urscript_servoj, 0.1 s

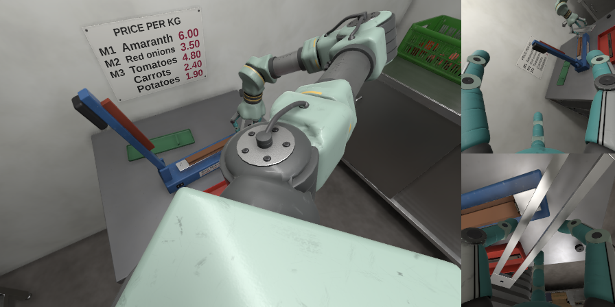R joints 76 114 -108 104 -111 69 -36, 148 -639 126, 0 -1 -100, -99 -11 0, 62, tips 0 -42 146, 32 20 146, -32 20 146. L joints 89 52 -94 105 -16 48 141, 459 45 443, -9 -99 -7, -91 11 -41, 142, tips 0 82 147, 71 -41 147, -71 -41 147. Torso joints 483. Base. Head -73 51. Camera 46 -74 693, 19 -60 -77, -95 -30 0
servoj([1.3282, 1.9909, -1.8860, 1.8087, -1.9415, 1.2012, -0.6275]) # right
rq_move(143) # right
set_thumb([0.000, -0.042, 0.146]) # right
set_index([0.032, 0.020, 0.146]) # right
set_middle([-0.032, 0.020, 0.146]) # right
servoj([1.5572, 0.9068, -1.6384, 1.8399, -0.2734, 0.8459, 2.4652]) # left
rq_move(0) # left
set_thumb([0.000, 0.082, 0.147]) # left
set_index([0.071, -0.041, 0.147]) # left
set_middle([-0.071, -0.041, 0.147]) # left
set_torso([0.483])
set_base([0.000, 0.000, 0.0000])
set_head([-1.2671, 0.8841])

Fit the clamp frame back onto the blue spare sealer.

servoj([1.3711, 1.8919, -1.8693, 1.9062, -2.0420, 1.2770, -0.0101]) # right
rq_move(170) # right
set_thumb([0.000, -0.036, 0.145]) # right
set_index([0.029, 0.017, 0.146]) # right
set_middle([-0.030, 0.017, 0.146]) # right
servoj([1.5567, 0.9072, -1.6384, 1.8410, -0.2733, 0.8452, 2.4643]) # left
set_base([0.000, 0.000, -0.0001])
